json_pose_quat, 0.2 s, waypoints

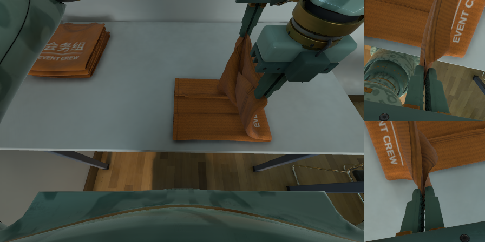R 570 -178 236, -1 0 -100, 1 100 0, 4. L 362 -172 234, 0 1 -100, -1 -100 -1, 5. Base. Head 0 63. Camera 174 -3 469, 45 0 -89, 0 -100 0
{"right": {"position": [0.570, -0.178, 0.236], "rotation": [0.003, -0.005, -1.000, 0.000], "gripper": 0.004}, "left": {"position": [0.362, -0.172, 0.234], "rotation": [0.004, -1.000, 0.007, 0.000], "gripper": 0.005}, "base": [0.000, 0.000, 0.000], "head": [-0.001, 1.098]}

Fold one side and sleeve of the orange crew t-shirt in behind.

{"right": {"position": [0.570, -0.176, 0.236], "rotation": [0.003, -0.005, -1.000, 0.001], "gripper": 0.000}, "left": {"position": [0.363, -0.170, 0.234], "gripper": 0.000}}
